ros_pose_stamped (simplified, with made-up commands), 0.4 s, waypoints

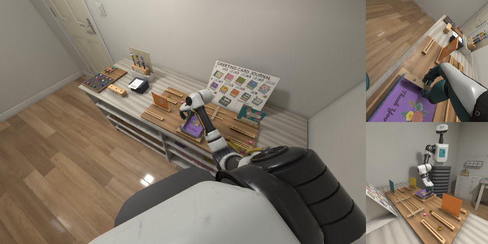R 477 -257 95, -10 -6 -99, 80 59 -12, 13, tips 14 33 124, 24 60 125, 6 61 125, -10 43 56, -22 42 51. Base. Head -25 55. Camera 57 -35 733, 52 -24 -82, -42 -91 0
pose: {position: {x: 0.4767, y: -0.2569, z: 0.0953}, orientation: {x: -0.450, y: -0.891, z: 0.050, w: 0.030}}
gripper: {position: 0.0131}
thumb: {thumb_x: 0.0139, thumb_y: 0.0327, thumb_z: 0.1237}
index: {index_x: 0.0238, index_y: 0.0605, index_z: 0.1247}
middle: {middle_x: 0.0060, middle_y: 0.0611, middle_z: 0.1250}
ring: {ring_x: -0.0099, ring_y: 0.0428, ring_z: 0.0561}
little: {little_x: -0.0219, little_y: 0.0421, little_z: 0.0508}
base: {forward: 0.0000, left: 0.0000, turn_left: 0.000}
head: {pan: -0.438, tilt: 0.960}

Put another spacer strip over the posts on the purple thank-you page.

pose: {position: {x: 0.4768, y: -0.2565, z: 0.0927}, orientation: {x: -0.450, y: -0.891, z: 0.050, w: 0.030}}
gripper: {position: 0.0000}
thumb: {thumb_x: 0.0152, thumb_y: 0.0471, thumb_z: 0.1189}
index: {index_x: 0.0227, index_y: 0.0535, index_z: 0.1222}
middle: {middle_x: 0.0055, middle_y: 0.0548, middle_z: 0.1223}
ring: {ring_x: -0.0100, ring_y: 0.0431, ring_z: 0.0561}
little: {little_x: -0.0216, little_y: 0.0421, little_z: 0.0507}
